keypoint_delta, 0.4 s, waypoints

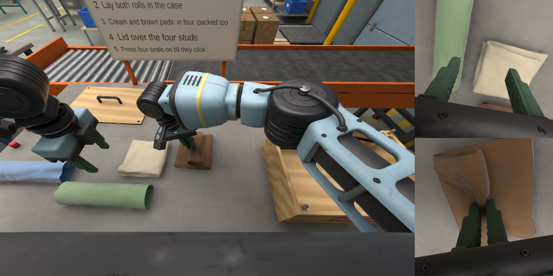R -56 434 295, 35 94 -2, -94 35 3, 9. L -286 338 194, 0 100 1, 1 -1 100, 60. Base. Head 0 53. Camera 480, 0 80 60, 100 0 0

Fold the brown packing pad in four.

R499508500496502500504499499 B500500500
